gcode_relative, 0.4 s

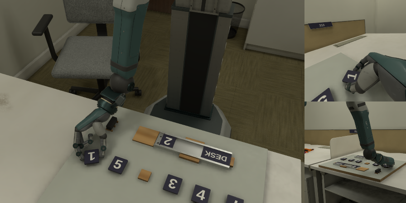R 695 -173 31, 68 34 -65, 44 -90 -1, 27, tips 15 16 124, 15 72 125, 6 45 64. Camera 1059 136 689, -68 -22 -70, -31 95 0

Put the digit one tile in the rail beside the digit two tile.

G91 G1 X2.7 Y1.0 Z9.8 A-8.2 B14.0 C9.1 S42.1
M100 (thumb) 0.7 -5.8 0.1
M100 (index) -0.1 9.5 0.1
M100 (middle) 0.0 -0.9 8.7
